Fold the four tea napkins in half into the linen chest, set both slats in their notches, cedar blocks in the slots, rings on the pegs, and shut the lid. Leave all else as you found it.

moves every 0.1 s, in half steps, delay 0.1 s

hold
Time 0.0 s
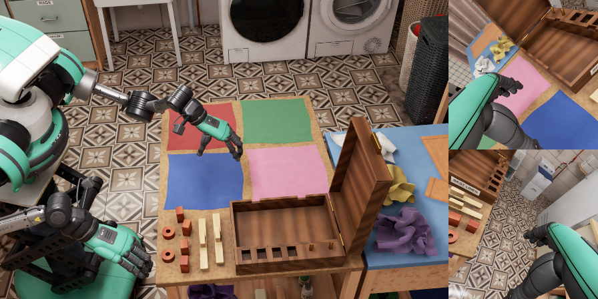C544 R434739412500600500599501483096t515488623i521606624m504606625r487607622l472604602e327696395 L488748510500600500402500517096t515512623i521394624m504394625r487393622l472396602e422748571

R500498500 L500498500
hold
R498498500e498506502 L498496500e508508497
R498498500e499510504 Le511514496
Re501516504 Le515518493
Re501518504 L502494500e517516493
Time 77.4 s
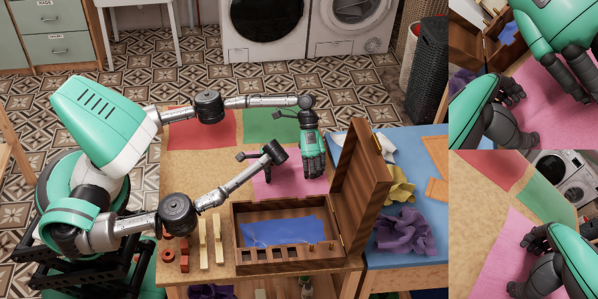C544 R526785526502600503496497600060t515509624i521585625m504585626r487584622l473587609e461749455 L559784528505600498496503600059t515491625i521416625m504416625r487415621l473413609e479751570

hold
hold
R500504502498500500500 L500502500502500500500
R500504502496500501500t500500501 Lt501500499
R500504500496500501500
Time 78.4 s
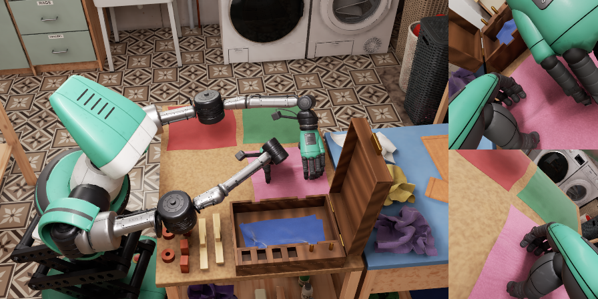C544 R526785526502600500496500600060t515509625i521585625m504584625r487584622l473587609e461749456 L558784528506600499496501600059t515491624i521416625m504416625r487415621l473413609e479751570

Rt500510499i500489500m500489500r500493500l500490500 Lt500489500i500510500m500511500r500511500l500510500
Ri500495500m500495500r500495500l500496500 Lt501488499i500506499m500502499r500505500l500504500
Rt500504500i500496500m500495500r500496500l500497500 Lt502476496i500513499m500504499r500503500l500503500
Rt501510499i500493499m500496499r500492500l500494500 Lt503467491i500518497m500508498r500504500l500504500
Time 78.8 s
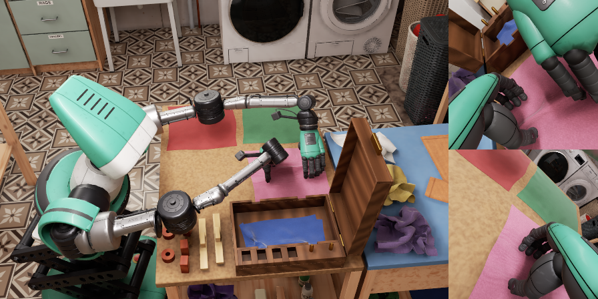C544 R526785526502600500496500600045t515516624i521576625m504576625r487577622l472577609e461749456 L558784528505600499496501600044t515482624i521422625m504424625r487425622l473422609e479751570

Rt502522495i499486497m500492498l500493500 Lt502472491i500517496m500510498r500505500l500506500
Rt503532491i499482496m500490497r500494500l500494500 Lt501488496i500512497m500508499r500508500l500508500
Rt502522494i500488498m500492499r500495500l500495500 Lt499504503i500502500m500505500r500508500l500508500
Rt499484504i501512503m500506502r500505500l500505500 Lt498510505i500499502m500502501r500507500l500507500
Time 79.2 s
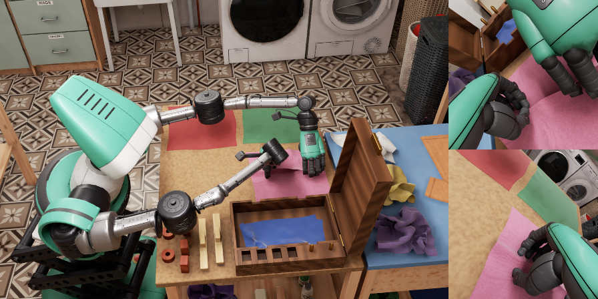C544 R526786526502600500496500600007t517541619i520560622m504566623r487568622l472570609e461749456 L559785528505600499496501600000t517452617i521441622m504434623r487432622l473430609e479751570

R500498498t498475507i501519504 Lt499511505i500498502m500501501r500505500l500505500
Ri500518503m500509502 Lt499509503i500498501r500504500l500504500
Rt499493501i500513501 Lt499507502i500498501r500503500
Rt500497500m500501500 Lt499505502i500498501m500500501
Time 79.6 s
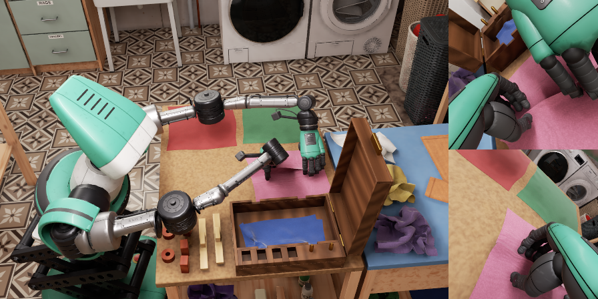C544 R526785525502600500496500600037t515521624i521573625m504574625r487574622l472575609e461749456 L558785528506600499496501600012t516464622i521439624m504435624r487438622l473437609e479751570

R500500500t500497500m500499500 Lt500503501l500501500
Lr500501500
Ri500502500 Lt500499500i500499501m500501500r500502500l500501500
Rt500501500i500500501
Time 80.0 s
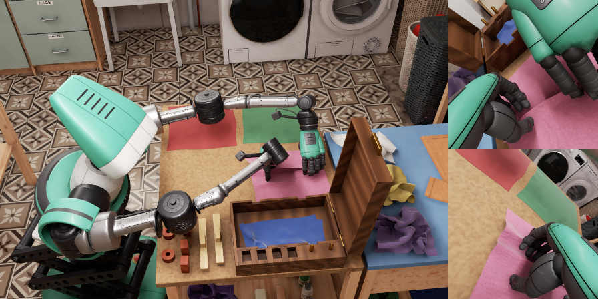C544 R526785526502600500496500600042t515519624i521578626m504573625r487574622l472575609e461749456 L558784528505600499496501600015t515467623i521438624m504435625r487440622l473438609e479751570

Ri500499500 Lm500501500
Ri500498500 Lt500508501i500493501m500496500r500491500l500492500
Ri500497500 Lt500513501i500485500m500490500r500485500l500490500
Ri500497500 Li500483500m500491500l500490500
Ri500496500 Lt500509500i500486500l500492500
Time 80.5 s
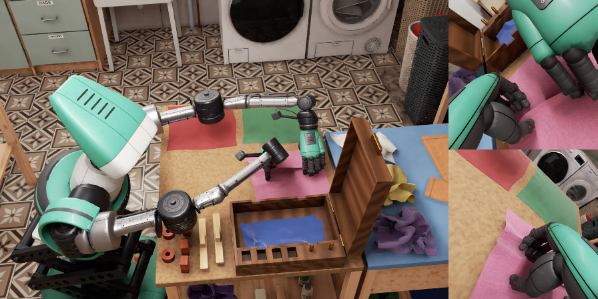C544 R526785526502600500496500600040t515520624i521577626m504573625r487574622l472575609e461749456 L558784528505600499496501600029t515474624i521430625m504429625r487430622l473431609e479751570

Lt500507500i500492500
Ri500496499 Lt500507500
Ri500496499 Li501498500
Lt500504501i501500501
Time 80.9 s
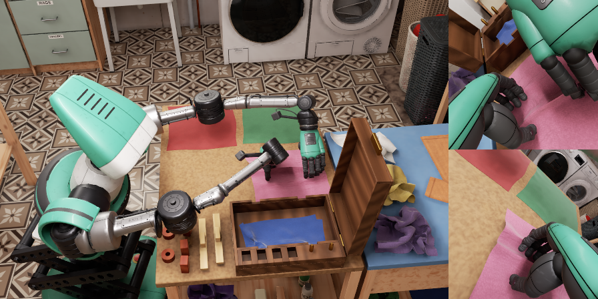C544 R526785526502600500496500600038t515520624i521574625m504573625r487574622l472575609e461749456 L558784528505600499496501600041t515480624i521421625m504426625r487426622l472424609e479751570

Ri500499500 Li501501501
Ri500501500 Lt500502501i500502501
R499502496 Li500503500
R501504494 L500504500t500500501i500504500
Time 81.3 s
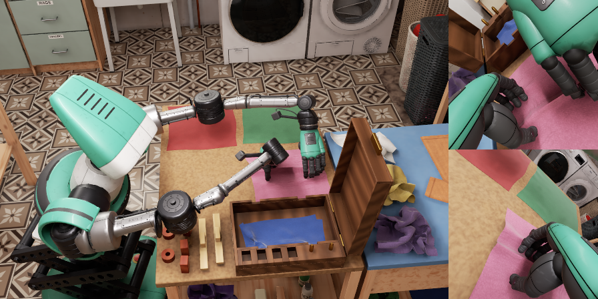C544 R526785525502600500496500600037t515521624i521573625m504573625r487574622l472575609e461749456 L559784528506600499496501600042t515482625i521422626m504426625r487426622l472424609e479751570

hold
L500506502t500499500i500504500
Li500502500
Rt500497501 Lt500499499
Rt500503501i500496501m500495500r500495500l500496500 Lt500493499i500506499m500504500r500505500l500504500
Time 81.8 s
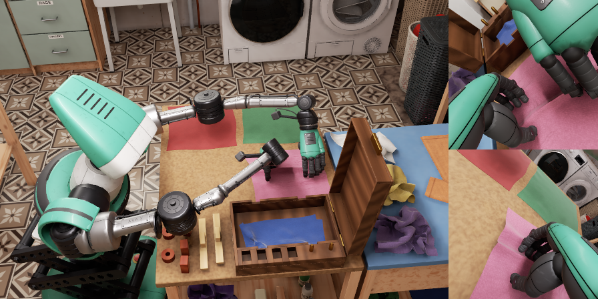C544 R526785525502600500496500600037t515522624i521573625m504574625r487574622l472575609e461749456 L558784528506600499496501600040t515482625i521426626m504426625r487426622l472424609e479751570

R501504496t500504500i500496500l500495500 Li500506500m500505500
R501504492502500500500t500505500i500495500m500495500r500495500l500495500 Lm500505500r500505500l500504500
R502504489t500505500i500493500m500495500r500495500l500495500 L500504502498500500500t500496500i500501500m500505500r500505500l500505500
R503504491t500504500m500495500r500495500l500495500 Lt500497500m500505500r500505500l500505500
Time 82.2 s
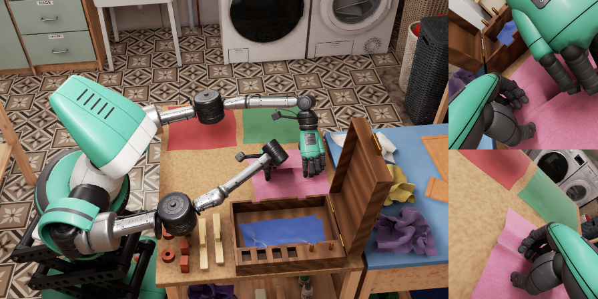C544 R526785524502600501496499600027t515527624i521569625m504568625r487568622l472570609e461749453 L558784527506600498496502600030t515475624i521428626m504432625r487432622l472429609e479751571

R503504493502500502500t500503500i500494500m500495500r500495500l500495500 L501506504t500497500m500505500r500505500l500505500
R501504492t500504500i500493499m500494499r500495500l500495500 Lt500497500m500505500r500505500l500505500
R501504492i500492499m500494500r500495500l500494500 L502504502500500500500t501497500m500505500r500505500l500506500
R503504491t500503500i500494500m500495500r500495500l501494500 L502504502498500500500t501496500m500505500r500505500l500506500
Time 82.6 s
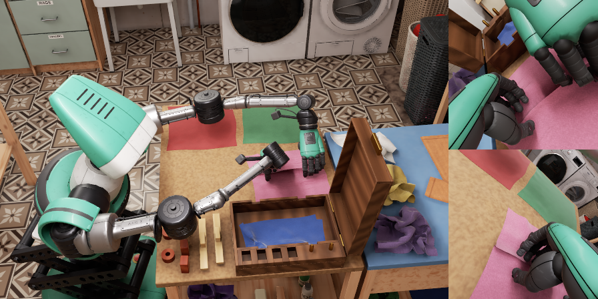C544 R526785522502600502496498600014t515532624i521562625m504562625r487562622l472563609e461750451 L558784528506600498496503600024t515472624i521427626m504438625r487439622l472436609e479751571

R503504491t500503500i500495500m500495500r500494500l501494500 Lm500505500r500505500l500506500
R503504491502500500500i500494500m500494500r500494500l500494500 Lt500495500m500505500r500505500l500506500
R502504489t500504500i500497499m500494500r500494500l500495500 L502506498498500500500m500505500r500506500l500506500
R502506489m500494500r500494500l500494500 Lt500495500m500505500r500506500l500506500
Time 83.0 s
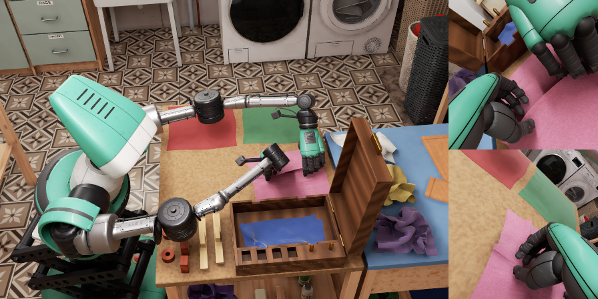C544 R526785521502600503495497600007t515536624i521560627m504555626r487555622l472556609e462750449 L558784528505600497496503600018t515470625i521428626m504445625r487445622l472443610e479751571

R503506491500500502500t500504500m500494499r500494500l500494500 Lt500493500m500505500r500506500l500506500
R503504493t500504500m500494499r500495500 L502506498498500500500m500505500r500505500l500505500
Rt500504500 Lt500491499m500505500
R501504496500500500500t500504501m500497500 L502508498t500489499
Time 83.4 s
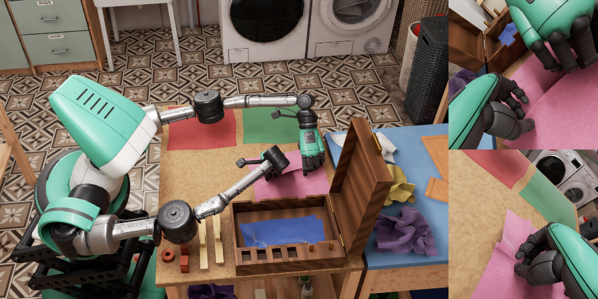C544 R526785520501600504495496600000t515540624i521559626m504549626r487548622l472549610e462750449 L558784528505600496496504600014t515469626i521428626m504451626r487452622l472450610e479751571

Rt500505500 Lt500488499
Rt500506500 Lt500488499
R504506497t501510496i500495499m500495498 Lt500486498
Rt502522490i499487496m501491495 Lt501482495i500506499m500503498r500495500l500494500
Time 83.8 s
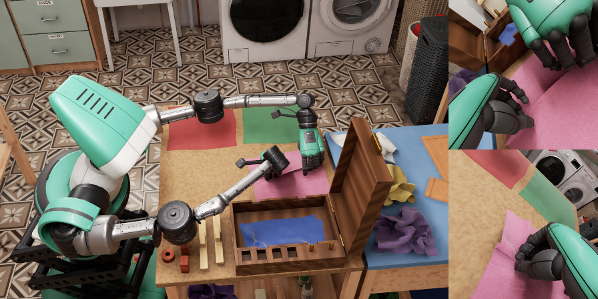C544 R526785520502600504495496600000t515543625i521557625m504550627r487547622l472549609e462750448 L558784529505600496496504600010t514466627i521428626m504452626r487453622l472451610e479751571

Rt504533483i499482493m501488494 Lt503469489i500514497m501507496r500496500l500496500
Ri499482492m501489494 Lt505459482i499519495m501511494r500498500
Ri498482492 Lt504462482i499515496
Lm500513493l500501500
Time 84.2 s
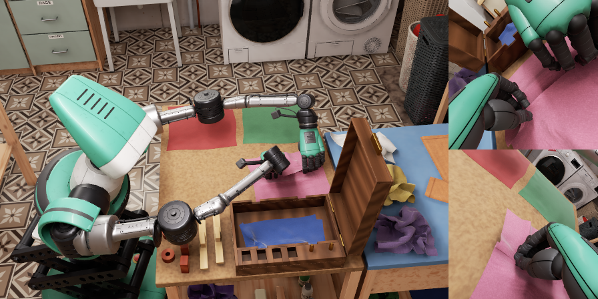C544 R526785520502600504495496600000t517549623i524556626m507548626r487547622l472549609e462750448 L558784528505600496496504600000t517455625i521439624m505450627r487449622l472447610e479751571

hold
hold
Li500511496
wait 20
R502504500 L502504498
R502502500 L502502498
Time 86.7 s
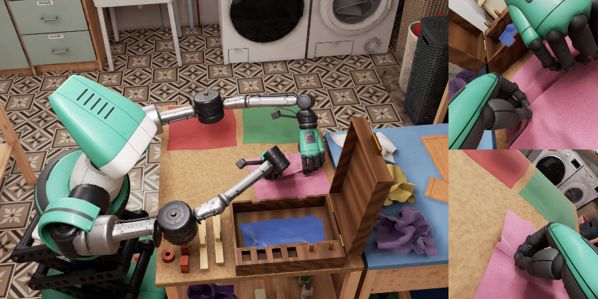C544 R526785520501600504495496600000t518549624i523556626m507547626r487547622l472549609e462750448 L558784528506600495496505600000t518454625i521439624m505450627r487450622l472448610e479751571

R502500500
L502500500
R500498500
L500498500
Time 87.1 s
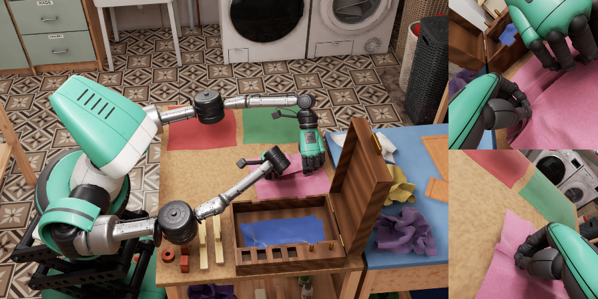C544 R526785520501600504495496600000t518549624i523556626m507547626r487547622l472549609e462750449 L559784528505600496496505600000t518452624i521438624m505450627r487450622l472448610e479751571

hold
R498496500 L500496500
R498494500 L498496498
R498492498 L498492498
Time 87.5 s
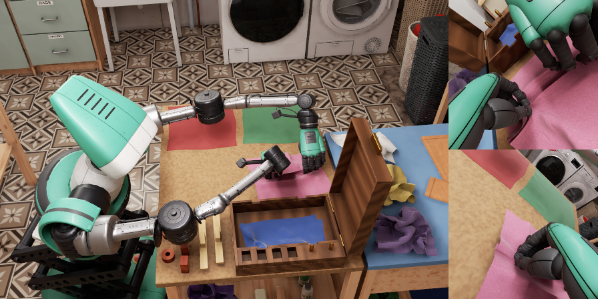C544 R526784520501600504495496600000t518549624i523556626m507547626r487547622l472549609e462750449 L559784528505600496496505600000t519450624i521437624m505452626r487450622l472448610e479751571

R496490499 L496488501
R494486499 L494484501
R492480501 L492480501
R492474501t500515491i497488495m497498497r500504500l500504500 L492476499
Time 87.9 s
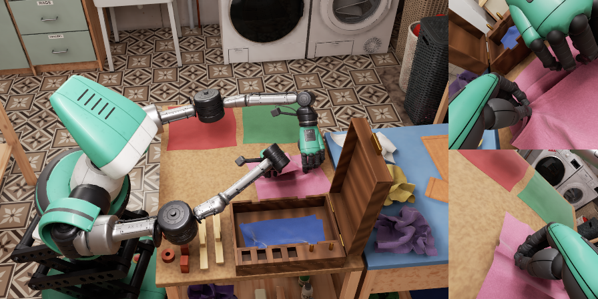C544 R525781520501600504495497600000t518549624i523556626m507547626r487547622l472549609e461748448 L558780528505600496496505600000t519450624i521437624m505452626r487450622l472448610e479750572

R492470499t499509494i498492497m496500498 L491472497
R492470499t498503496i499495498m497501499e495478495 L491470497
R494480499t499497500i500498500m499502501e495482495 L494480499
Re497492496
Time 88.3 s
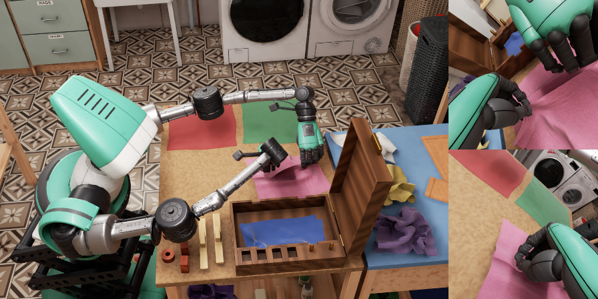C544 R524776519502600504495497600000t515548622i522556625m504548624r487551622l472553609e461746447 L556775528506600496496505600000t519450624i521437624m505452626r487450622l472448610e478748573

hold
R500502500t499499500
hold
L498498500
